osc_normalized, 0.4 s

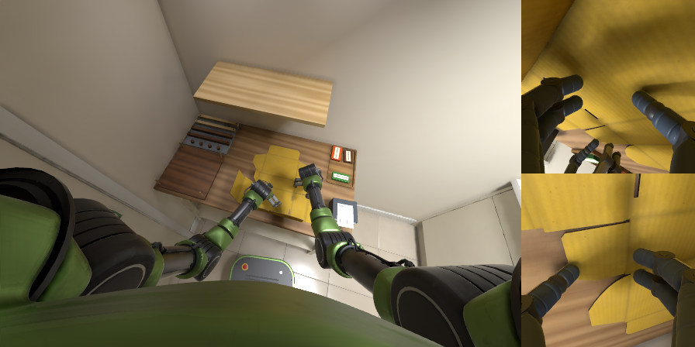R 565 -157 33, 24 25 -94, 6 96 27, 54, tips 0 -38 146, 12 33 147, -12 33 146. L 472 -15 29, 0 -47 -88, 81 51 -27, 49, tips 0 33 145, 12 -33 146, -12 -33 146. Base. Head 8 61. Camera 92 8 981, 48 7 -87, 14 -99 0

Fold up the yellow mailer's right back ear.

[-0.004, 0.072, 0.219, 0.296, -0.035, 0.072, 0.37, 0.000, 0.015, -0.004, 0.000, 0.000, 0.000, 0.000, 0.000, 0.000, 0.000, -0.002, 0.000, 0.000, 0.000, 0.000, -0.13, 0.000, 0.000, 0.000, 0.000, 0.000, 0.000, 0.000, 0.000, 0.000, 0.000, 0.000, 0.000, 0.000, 0.000]
